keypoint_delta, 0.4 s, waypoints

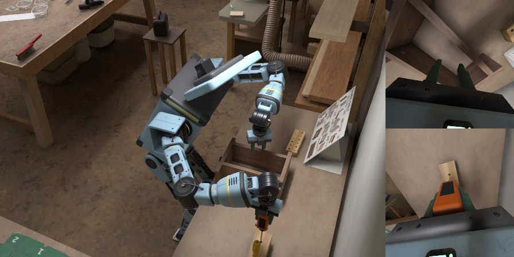R 214 1282 854, -1 100 0, 90 0 -44, 42. L 251 1357 1296, 0 100 0, 100 0 8, 40. Base. Camera 2312, -3 68 73, 100 5 0

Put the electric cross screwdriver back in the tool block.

R501524505510499496492499505 L500500500
